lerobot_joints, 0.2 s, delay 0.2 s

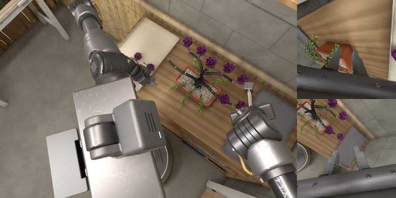R joints 133 10 -102 120 -60 1 114, 479 8 1293, 47 28 -84, 88 -6 48, 36. L joints -37 73 -42 130 22 -25 71, 241 343 871, 56 -32 -76, 2 93 -37, 27. Torso joints 859. Base. Camera 136 -67 1983, 4 28 -96, 96 -27 -4
{"right_j1.pos": 133.1, "right_j2.pos": 10.2, "right_j3.pos": -101.7, "right_j4.pos": 120.3, "right_j5.pos": -60.1, "right_j6.pos": 1.3, "right_j7.pos": 114.3, "right_grip.pos": 33, "left_j1.pos": -36.6, "left_j2.pos": 72.9, "left_j3.pos": -41.8, "left_j4.pos": 130.1, "left_j5.pos": 22.0, "left_j6.pos": -24.8, "left_j7.pos": 70.8, "left_grip.pos": 25, "t1.pos": 859.1, "forward.pos": 0.0, "left.pos": 0.0, "turn_left.pos": 0.0}

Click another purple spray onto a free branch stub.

{"right_j1.pos": 133.2, "right_j2.pos": 10.1, "right_j3.pos": -101.7, "right_j4.pos": 120.2, "right_j5.pos": -60.1, "right_j6.pos": 1.4, "right_j7.pos": 114.3, "right_grip.pos": 33, "left_j1.pos": -36.9, "left_j2.pos": 86.2, "left_j3.pos": -42.7, "left_j4.pos": 121.2, "left_j5.pos": 10.2, "left_j6.pos": -13.2, "left_j7.pos": 100.7, "left_grip.pos": 25, "t1.pos": 859.1, "forward.pos": -0.1, "left.pos": 0.0, "turn_left.pos": 0.0}
